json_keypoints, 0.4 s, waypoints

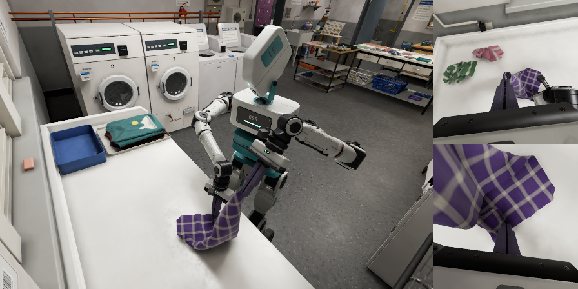R 529 86 866, 13 0 -99, 2 -100 0, 2. L 591 247 1181, 55 -15 -82, -24 -97 1, 3. Base. Camera 1080 484 1731, -66 -50 -57, -63 77 6
{"right": {"points": [513.0, 86.0, 984.7, 528.9, 97.1, 865.8, 529.3, 75.3, 865.8]}, "left": {"points": [525.0, 264.3, 1279.3, 588.7, 235.8, 1181.1, 594.2, 257.7, 1180.9]}, "base": [0.0, 0.0, 0.000]}

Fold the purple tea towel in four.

{"right": {"points": [507.7, 82.1, 995.3, 523.3, 93.7, 876.3, 523.8, 70.1, 876.4]}, "left": {"points": [525.5, 264.7, 1279.3, 589.1, 235.4, 1181.1, 594.9, 258.7, 1180.9]}}
